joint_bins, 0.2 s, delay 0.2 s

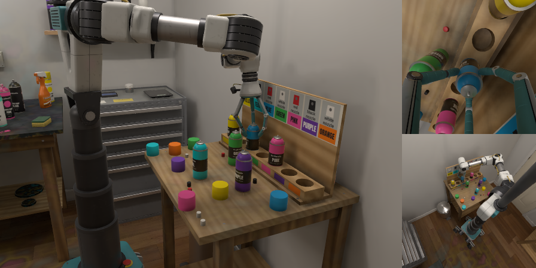R joints 84 49 -101 107 76 -83 78, 562 -271 956, 1 -14 -99, 95 -29 5, 46, tips 0 -28 198, 24 16 199, -27 16 200. Torso joints 480. Base. Camera -273 -1122 1364, 54 78 -33, 82 -57 1

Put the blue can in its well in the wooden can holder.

128 128 128 128 128 128 128 81 128 124 128 132 130 128 125 130 128 128 128 128 128
